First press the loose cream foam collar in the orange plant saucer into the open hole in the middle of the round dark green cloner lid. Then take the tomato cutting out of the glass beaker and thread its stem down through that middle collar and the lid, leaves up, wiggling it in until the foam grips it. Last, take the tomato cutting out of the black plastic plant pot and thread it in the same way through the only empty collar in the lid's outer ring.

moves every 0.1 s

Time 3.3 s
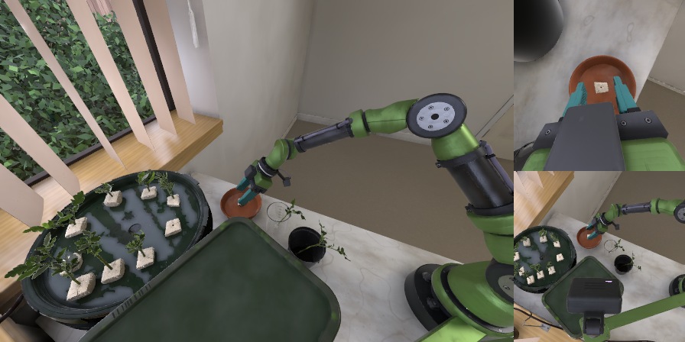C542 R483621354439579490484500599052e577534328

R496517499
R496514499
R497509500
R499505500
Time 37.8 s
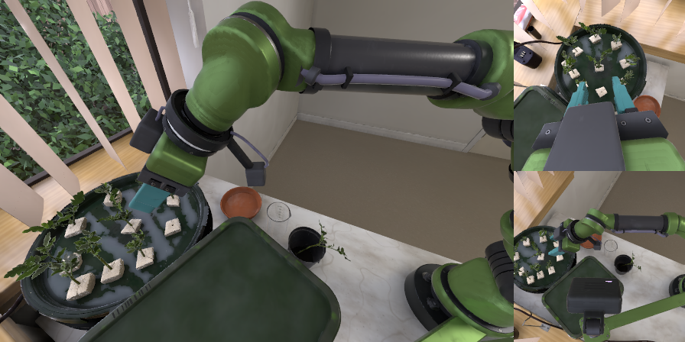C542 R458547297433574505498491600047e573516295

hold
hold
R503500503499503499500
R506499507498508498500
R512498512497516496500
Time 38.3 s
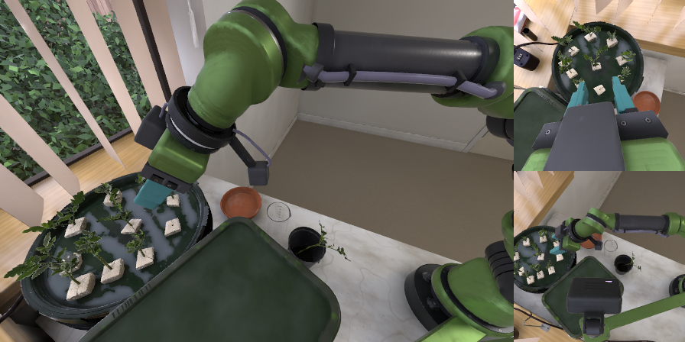C542 R459547299436576509506493600047e573516294

R518497516495524494500
R523497521493530492500
R527497524492534491500
R530499524492537491500
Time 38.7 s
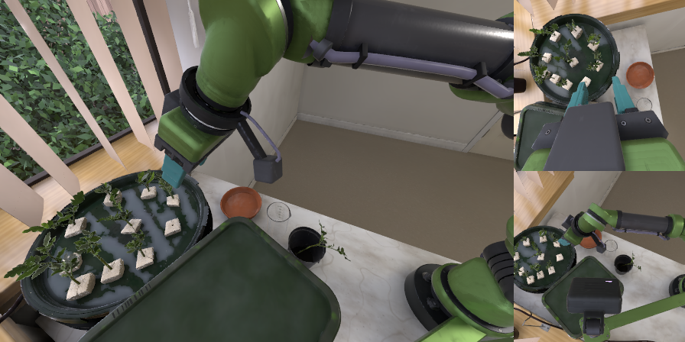C542 R470546308453584526550500587047e573515290

R531501522492538491497
R533507518492538493500
R536513513492538495500
R538518509492539497500
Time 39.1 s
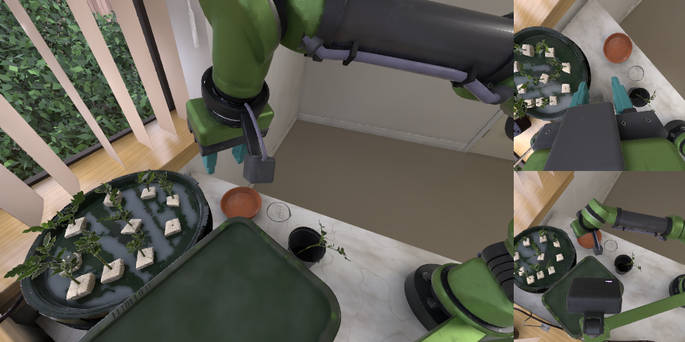C542 R485550315479591535589503546044e572515287

R539522506493540498497
R539524504493541499500
R539525503493541499497
R539525503493541499500
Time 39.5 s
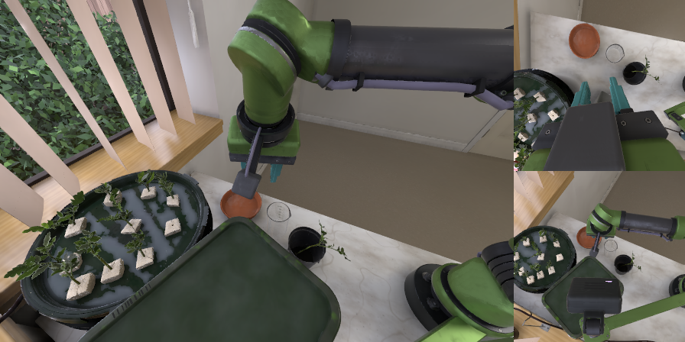C542 R500559316498595532600504494038e577512286

R538525502493541500497
R536526498493540501500
R533528496494540503497
R529530494495541504500
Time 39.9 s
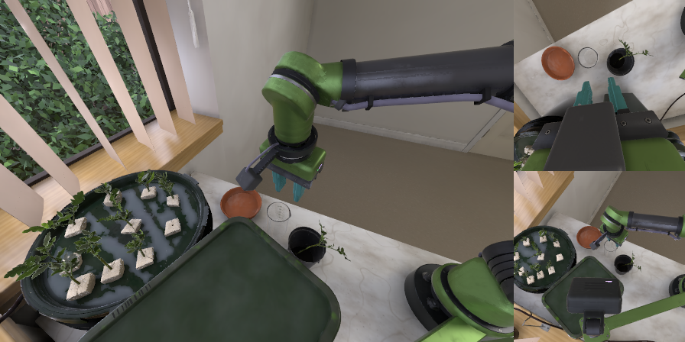C542 R517572315513598517573503432032e584509286

R526532492496541505497
R525533490497540506500
R525533490498540507497
R524533491497540507500
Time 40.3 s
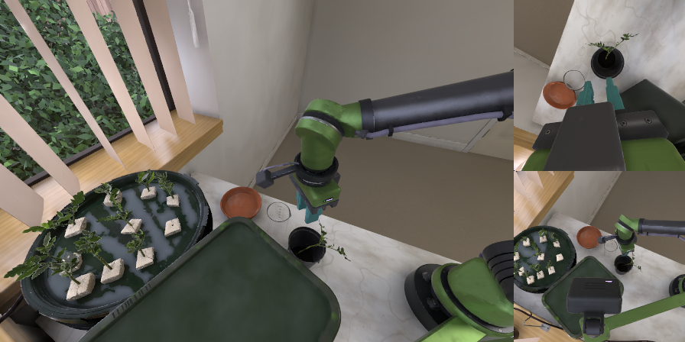C542 R527586311510599506522503403026e591506285

R523533492497538506497
R519533493498531505500
R514532494499524504497
R508527497499514502500
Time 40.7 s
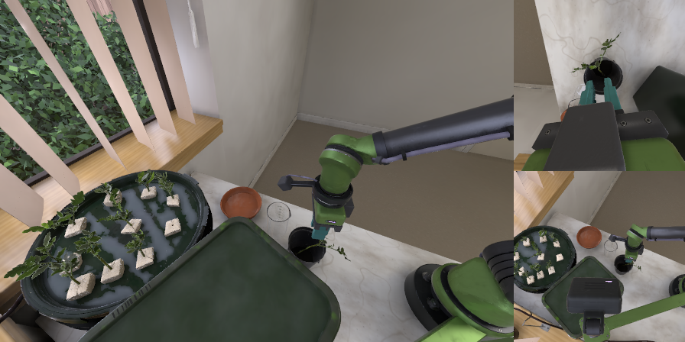C542 R534599308505600500482501402020e596505284

R504521498499506501500
R502513499
R501507500500501500500
hold
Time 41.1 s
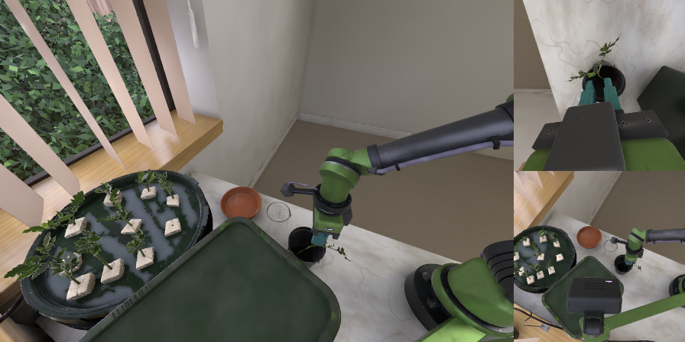C542 R536605308504600499476500403020e594506284

hold
hold
R499502500
R499506500
R500511501
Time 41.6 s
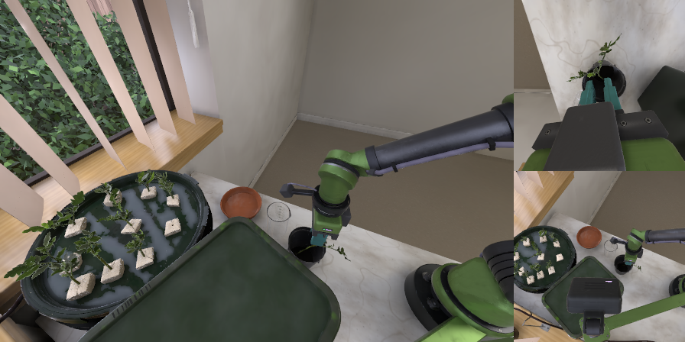C542 R535607308504600499476500403020e593506285

R500514501500501500500
R500516502500502500500
R500516501
R500514501
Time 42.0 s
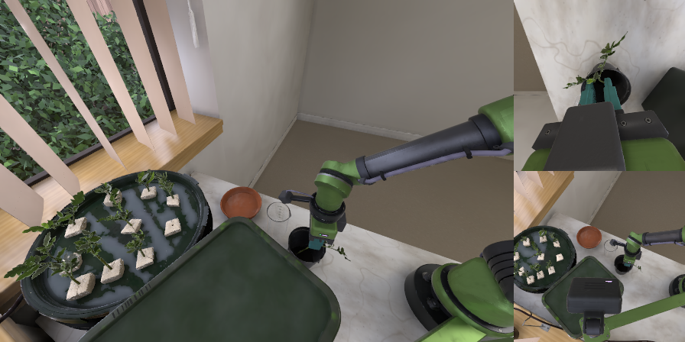C542 R535613309504600499474500403020e589507286

R500511500
R500507500
R500504500
hold
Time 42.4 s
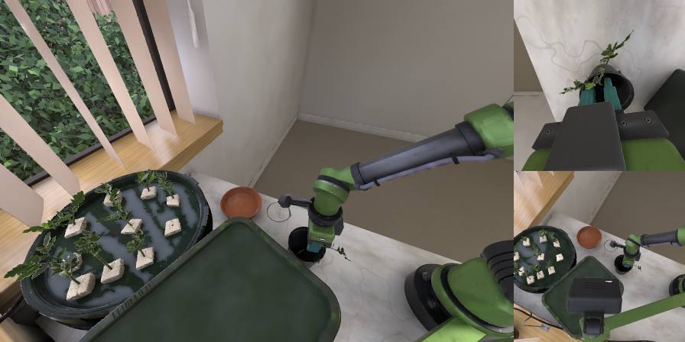C542 R535617309504600499475500403020e587508287

hold
hold
R500500500500500500497
hold
hold
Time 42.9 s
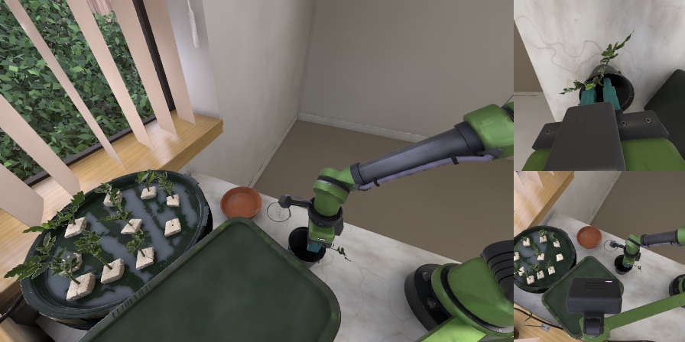C542 R535617309504600499474500403017e587508287

R500500500500500500497
hold
R500500500500500500497
hold
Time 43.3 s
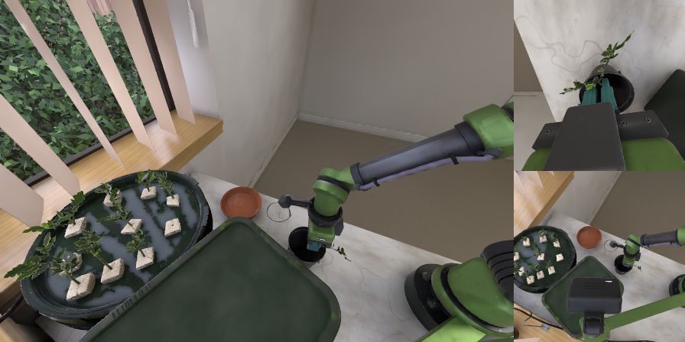C542 R535617309504600499474500403012e587508287

R500500500500500500497
hold
R500500500500500500497
hold
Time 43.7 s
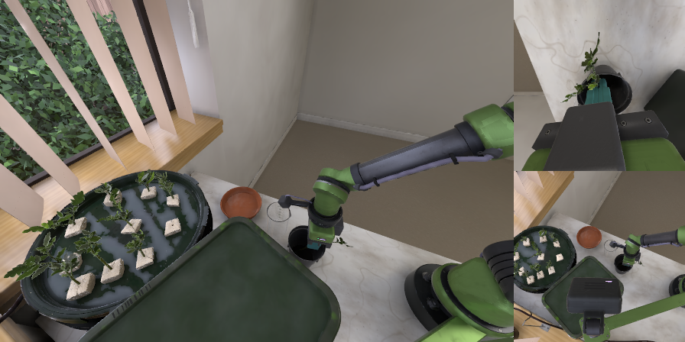C542 R535617309504600499474500403003e587508287

hold
hold
hold
R502497500
R503492499
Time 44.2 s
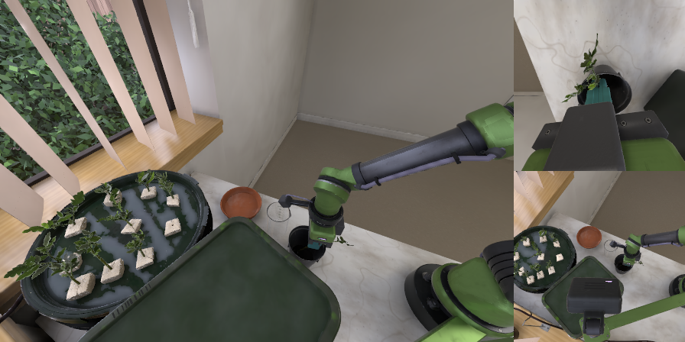C542 R536616309504600499475500403003e587508287

R506481499
R508471498
R510461497
R511456497
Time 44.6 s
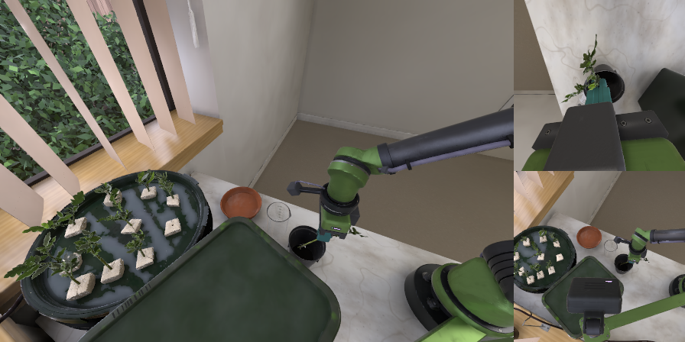C542 R539602308504600499474500403003e597505283

R511459498
R509466498
R506478498
R503489499500500499500
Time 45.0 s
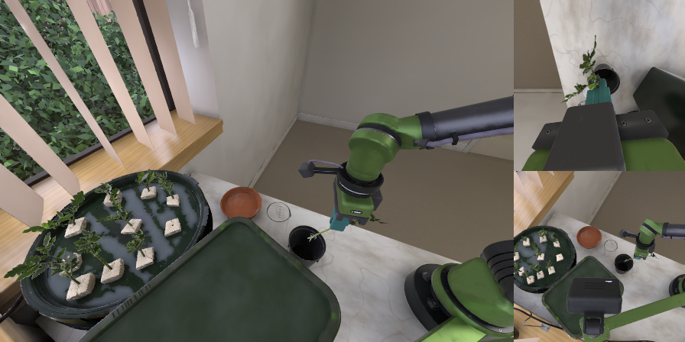C542 R543589307504600499474500403003e607503280

hold
hold
hold
R497497501500496500500
R494492502500490499500
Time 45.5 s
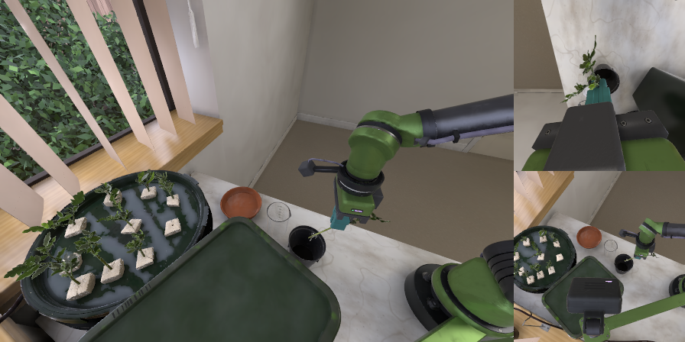C542 R542589307504600499476500403003e607503280

R488485503501481498500
R483479505501473498500
R478473506501465498500
R475469507501460497500
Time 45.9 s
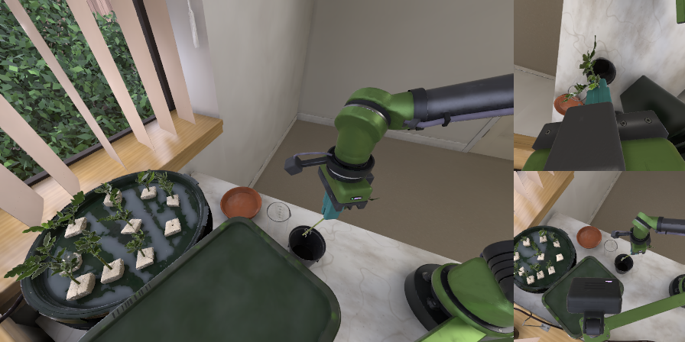C542 R536580309507600503515501401003e602504281

R473468508501459497500
R473468508501458497500
R473468508502458498500
R473470507502458498500
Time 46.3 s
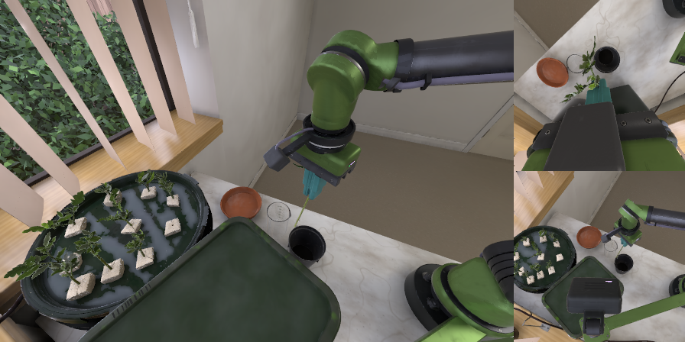C542 R524566312507599509569501428003e594505284

R474473507503458498500
R474477506505458499500
R474481505507458501500
R475485504508459502500
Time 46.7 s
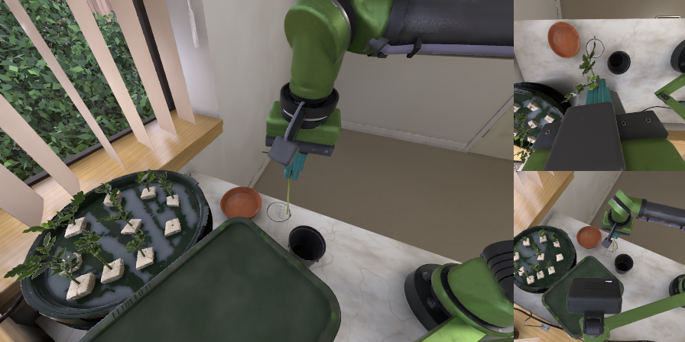C542 R513556315500598519598503482003e588507286

R475487503508459503500
R475487502508459503500
R475487502508459503500
R475487501508459503500
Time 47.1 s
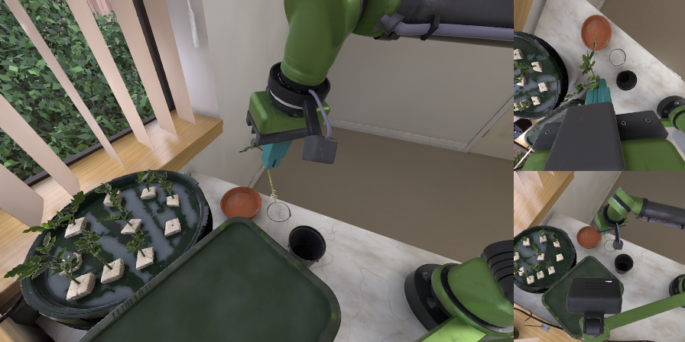C542 R502550316482595525590505543003e587508286

R474487501508459504500
R475488500507459504500
R476490498505460506500
R477492496503461508500
